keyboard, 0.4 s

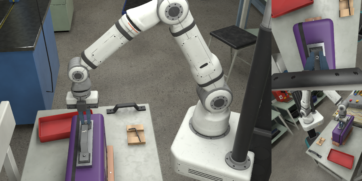R -202 818 944, 1 100 0, 100 -1 2, 13. Base. Camera 1793, -1 59 81, 100 2 0

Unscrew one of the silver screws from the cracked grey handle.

> d5 f1 s3 e47
